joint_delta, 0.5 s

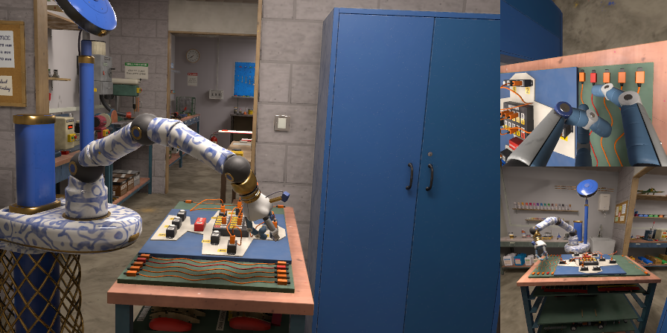R joints 18 57 13 55 26 61 84, 729 4 136, 26 51 -82, -20 -80 -56, 33, tips 0 28 102, 20 11 147, -20 11 147. Torso joints 573. Base. Camera 1150 -1338 555, -34 93 -15, 93 35 4

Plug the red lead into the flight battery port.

R524582537481555472467501t500500500i501501499m500500500 B500500500
